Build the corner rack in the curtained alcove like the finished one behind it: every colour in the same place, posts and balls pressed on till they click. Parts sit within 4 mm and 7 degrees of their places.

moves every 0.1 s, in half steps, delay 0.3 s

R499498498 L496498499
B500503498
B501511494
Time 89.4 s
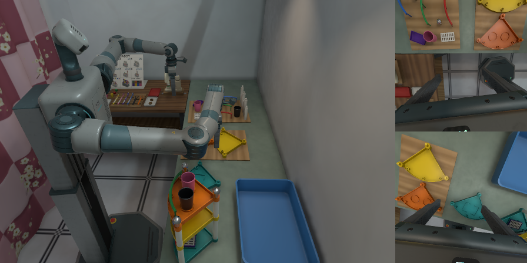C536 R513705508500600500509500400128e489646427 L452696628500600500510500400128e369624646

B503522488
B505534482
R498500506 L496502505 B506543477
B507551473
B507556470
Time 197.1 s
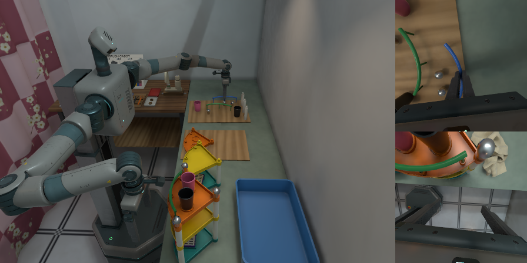C536 R444700382500600500487500401128e360646370 L543751703500600500501500600009e466662672

hold
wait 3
L496470499
L497442497
L492418485e475448528
L488414471e470446533
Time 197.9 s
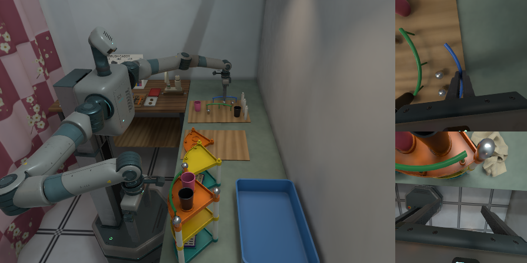C536 R444700382500600500487500401128e360646370 L543751703500600500501500600009e466662672

Re506502500 L484416456500502500500e468432532
Re508502500 L480428446500510500500e469430526
L478442439500520500500e472436523
L476458439499532502500e474454517
L477470443499542502500e477470514
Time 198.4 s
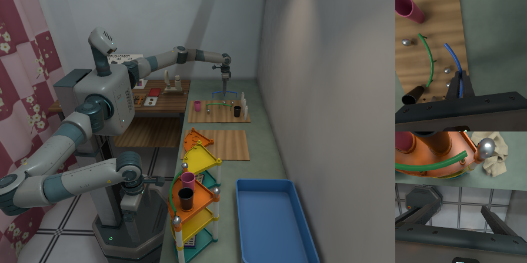C536 R444700382500600500487500401128e360646370 L542736698500600500502500600009e461653678

L480476446498548501500
L480478446498552501500
L480480446498552499500
L479480442500554500500
L478482439500554500500
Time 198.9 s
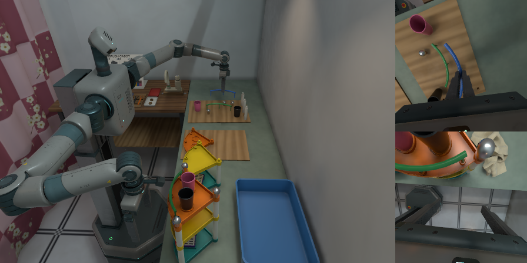C536 R444700382500600500487500401128e361646370 L538729687500600500526500597009e455644682

L477482435500554500500
L476482433498552499500
L475484428498552501500e498488501
L474484426498552501500
L474486424499552502500
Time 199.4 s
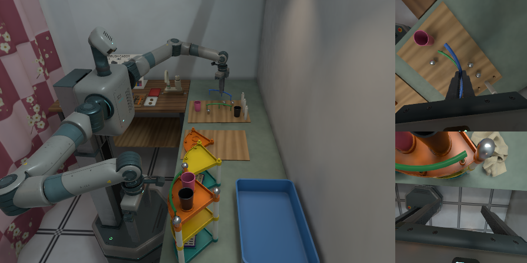C536 R444700382500600500487500401128e361646370 L535726675500600501559499581009e451642685

L473486421500552500500
L473486421500552500500
L473486421500552500500
L473486421498552499500
L473486421498552501500
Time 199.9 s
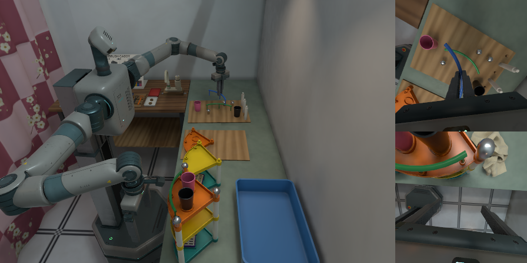C536 R444700382500600500487500401128e361646370 L530723660500600500583500555009e450640686

L473486421499552502500e514488489
L473486421499554502500e518488487
L473486421500554500500e522484483
L473484421500552500500
L472486423500552500500
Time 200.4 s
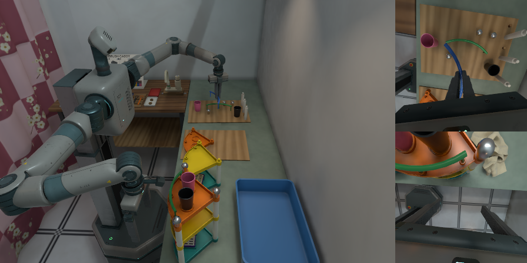C536 R444700382500600500487500401128e361646370 L525721645500600500597500522009e451640685

L473486421498552499500
L473486421498552501500
L473486421498552501500
L473486421499552502500
L473486421500552500500e533486472
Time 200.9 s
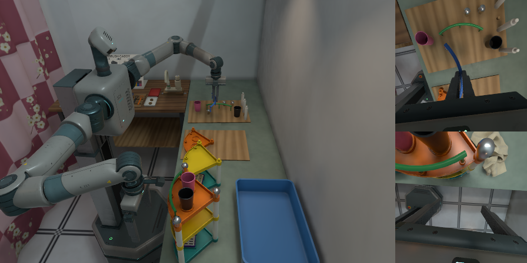C536 R444700382500600500487500401128e361646370 L520718629500600500599500486009e454637682

L473486421500552500500e534482470
L473486421500554500500
L472486423500554500500
L472486423500552500500
L472486423498552501500
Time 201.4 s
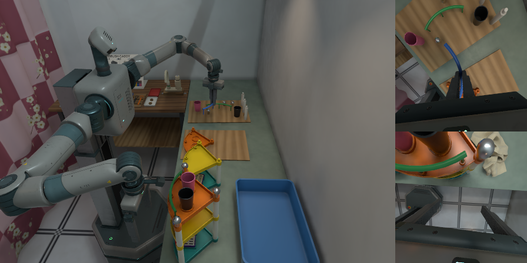C536 R444700382500600500487500401128e361646370 L516716613500600500588500452009e460635678

L472486423498552501500
L473486421498552501500e540484455
L473486421500552500500
L473486421500552500500
L472486423500552500500
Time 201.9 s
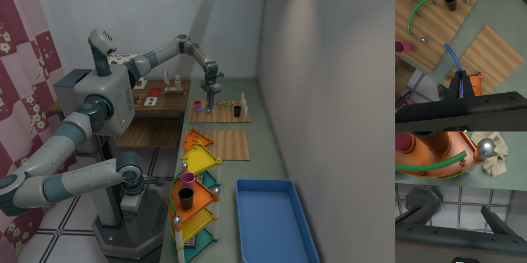C536 R444700382500600500487500401128e361646370 L511713598500600500565500424009e467632671

L472486423498554499500
L472486423498554499500
L472486423498552499500e538482440
L472488423499552502500e540482435
L472488423499552502500
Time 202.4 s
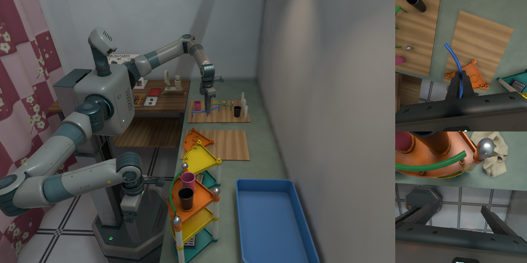C536 R444700381500600500487500401128e361646370 L506711582500600500534500406009e475629661

L473486421500552500500
L473486421498552499500
L472486423498552499500
L472486423498552499500
L472486423500552500500
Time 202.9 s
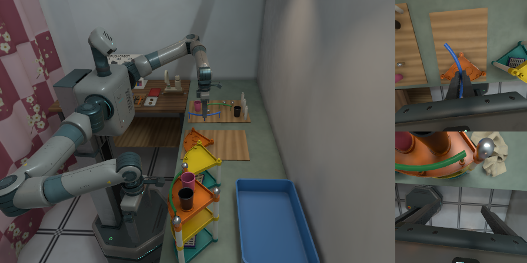C536 R444700381500600500487500401128e361646370 L501708566500600500499500400009e483626649

L472486423500554500500
L472486423500552500500
L474486424498552499500e525490422
L474486424498552499500
L474486424498554499500
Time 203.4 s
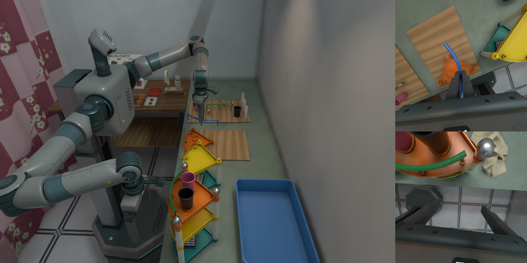C536 R444700381500600500487500401128e361646370 L496706550500600500463500407009e489625635

L472486423500554500500
L474488426500550500500
L479490444500538500500
hold
hold
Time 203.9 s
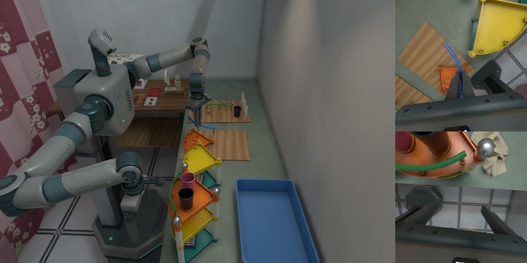C536 R444700381500600500487500401128e361646370 L491703535500600500433500426009e494623620

hold
hold
hold
hold
hold
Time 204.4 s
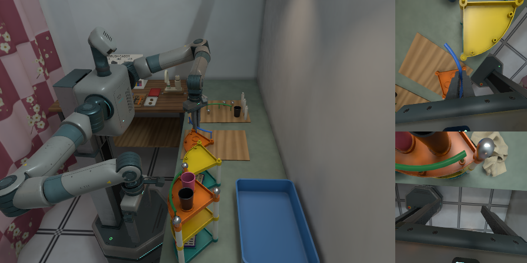C536 R444700382500600500487500401128e361646370 L489702529500600500423500436009e496623613

L499498504
hold
hold
hold
hold
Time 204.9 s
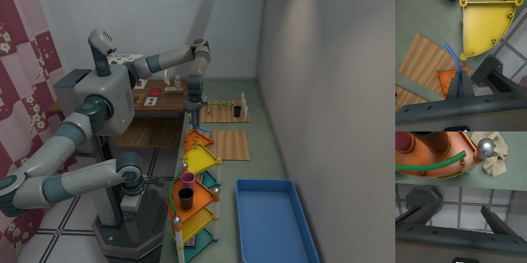C536 R444700381500600500487500401128e361646370 L490702529500600500424500436009e496623613

L492496479500516500500
L484492456500532500500
L477490437500546500500
L475488430500552500500
L476488433500552500500e505498426
L477490435500552500500e503498426
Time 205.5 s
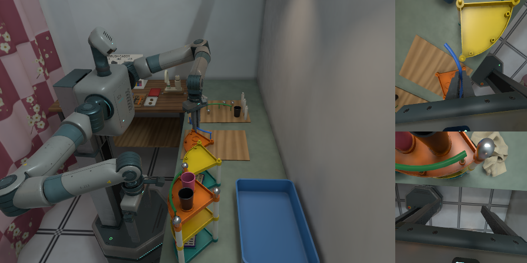C536 R444700382500600500487500401128e360646370 L489702527500600500420500440009e496623611

L478490439498552499500
L478492441498552499500
L479492444498552499500
L480494448498552499500
L483494451498554499500
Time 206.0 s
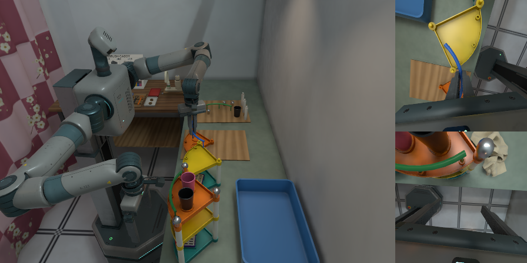C536 R444700381500600500487500401128e361646370 L485700513500600501404500472009e497623596

L483496451498552499500
L479500437500542500500
L472508423500530500500
L473526429500518500500e491520418
L480540446e493520440
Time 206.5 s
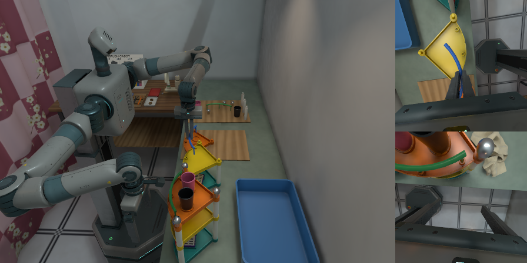C536 R444700381500600500487500401128e361646370 L481699502500600500400500508009e497624586

L489536474e496520463
L494522492
hold
hold
hold
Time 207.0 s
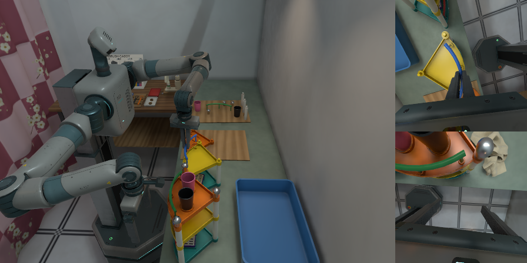C536 R444700381500600500487500401128e361646370 L477704490500600501402500522009e496628573

hold
L498512499
L499526502
L499532502
L499530502
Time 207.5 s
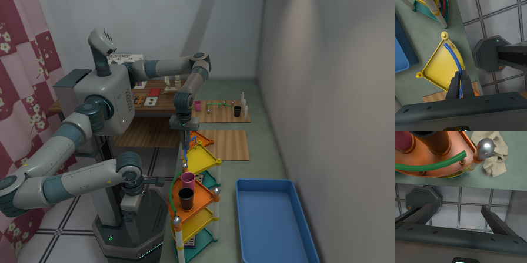C536 R444700381500600500487500401128e361646370 L477706489500600500402500522009e496629572

L498524501
L498522501
L497520503
L497520503
hold
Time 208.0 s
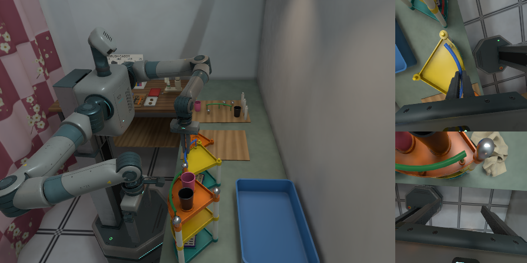C536 R444700381500600500487500401128e361646370 L477711489500600500402500522009e497632572

hold
hold
hold
L499500502500500500513
hold
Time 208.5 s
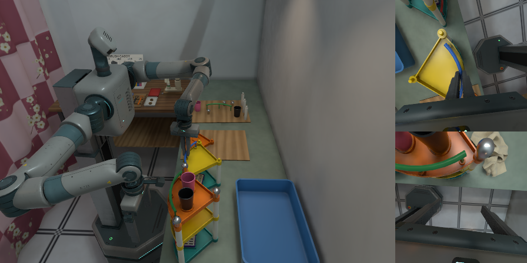C536 R444700381500600500487500401128e361646370 L477714489500600500402500522009e497634571

hold
hold
L497484503
L497458503
L508430517
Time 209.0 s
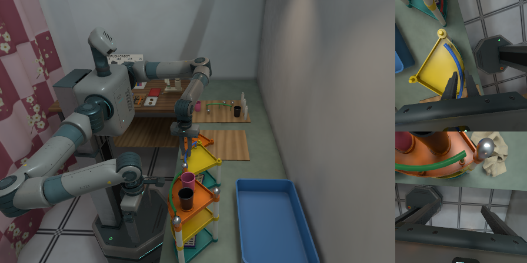C536 R444700381500600500487500401128e361646370 L477715489500600500402500522022e497635571

L524412540e500448544
L546420572498494499505e506454581
L561444597496486501500e509470611
L573472613492476500507e511492634
L580494619492472500500e508510642
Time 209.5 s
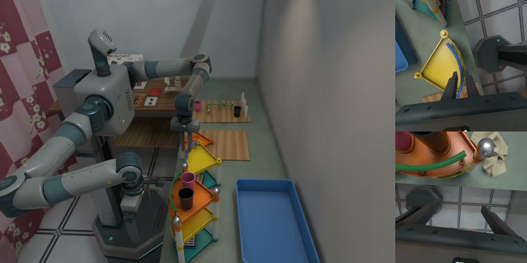C536 R444700381500600500487500401128e361646370 L478707491500600500402500522022e497630574

L581508622492470500504e502518642
L581516622492472500500e496524636
L581522622492474500503e489530636
L581524622494476500500e483528628
L581526622494476500500
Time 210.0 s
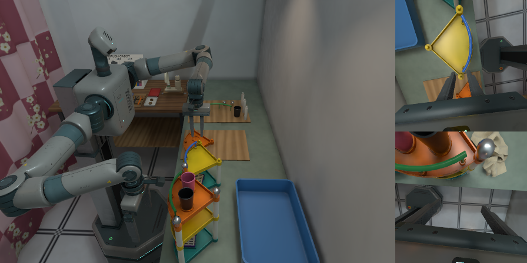C536 R444700382500600500487500401128e361646370 L493700511500600495400501508034e498627600

L581526622494478500500
L581526622494478498500
L581526622494480498500
L581526622494480498500
L581526622494480498500e461524591
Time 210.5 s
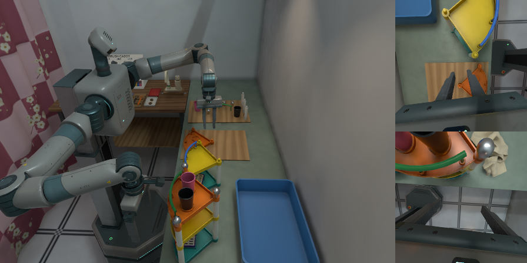C536 R444700382500600500487500401128e360646370 L509705535501599490400500491037e495633626

L581526624494480498500
L581526624494480498500
L581526624494478498500
L583526622493474496500
L583526622493472494500e465520554
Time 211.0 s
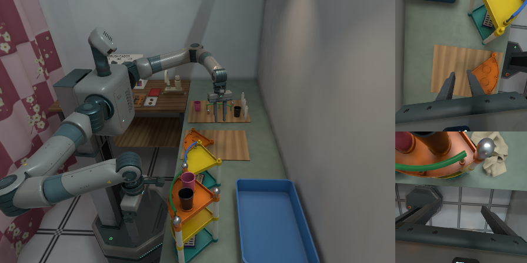C536 R444700382500600500487500401128e360646370 L525711558503599486403500477037e487639645

L583526622493472494500
L583526622493472494500
L583526622493472494500
L583526622493474494500
L583526622493474494500
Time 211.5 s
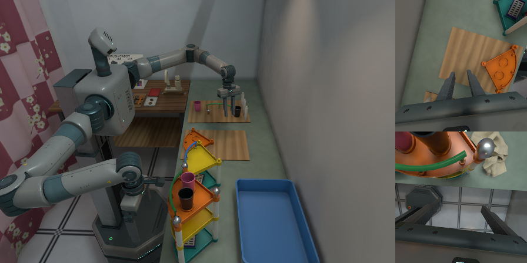C536 R444700382500600500487500401128e360646370 L542716582508598482408500461037e480644658

L583526622493474494500e493520510
L583526622493474494500e499516502
L582526624495476494500
L583526622495476494500
L576522612495478494500
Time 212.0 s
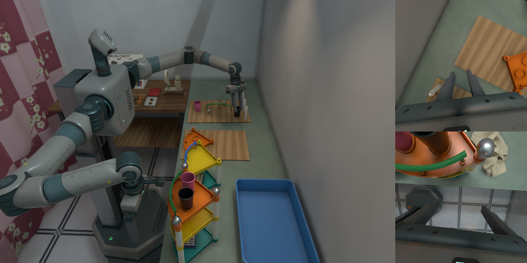C536 R444700382500600500487500401128e360646370 L558721606514597479416500445037e476649663

L564518594495480494500
L545514567497486497500
L524506538
hold
hold
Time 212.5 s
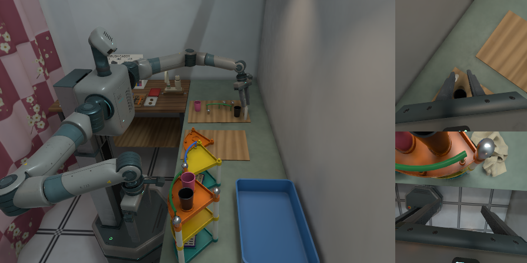C536 R444700382500600500487500401128e360646370 L574727629520595478426500433037e477653661

hold
hold
hold
L500518500
L501538498
L501558498
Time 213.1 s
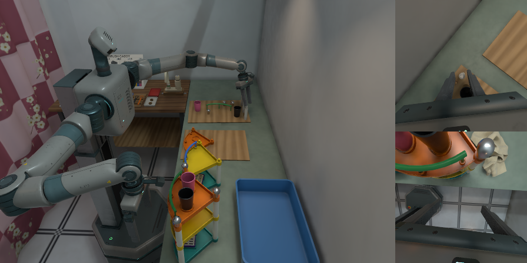C536 R444700382500600500487500401128e360646370 L577728634521595478428500430037e479654660

L500566500
L498570501e507532483
L498570501
L498566501501500498500
L498560499
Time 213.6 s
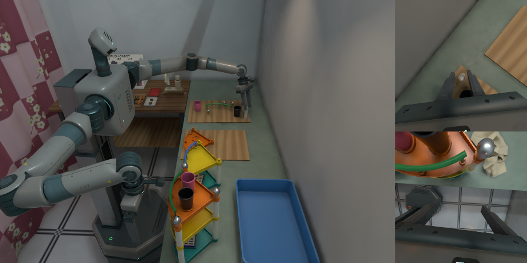C536 R444700382500600500487500401128e360646370 L578736633521595478428500430037e480658658

L496542501
L498522501
hold
hold
hold
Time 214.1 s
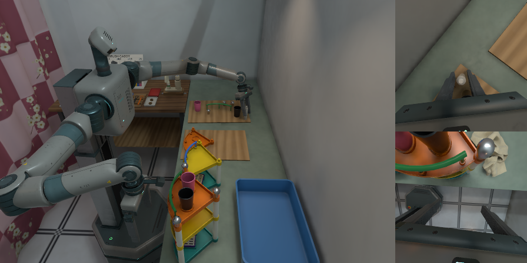C536 R444700382500600500487500401128e360646370 L578748633522595478428500430037e480664656

L498498499500500500463
hold
L498498501
hold
hold
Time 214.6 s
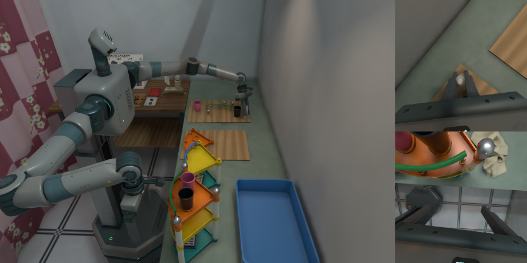C536 R444700382500600500487500401128e360646370 L578749633522595478428500430020e480665656

hold
L498472501
L497446497
L487420473
L475414443e494448521
L462420410
L453430390
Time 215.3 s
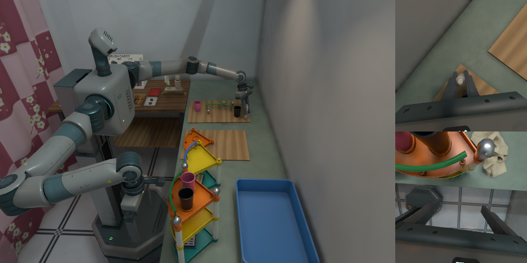C536 R444700382500600500487500401128e360646370 L578745633522595478428500430020e480663656

L451442377
L447450374499498502500
L448454370e510472486
L446456370e516468480
L446458370
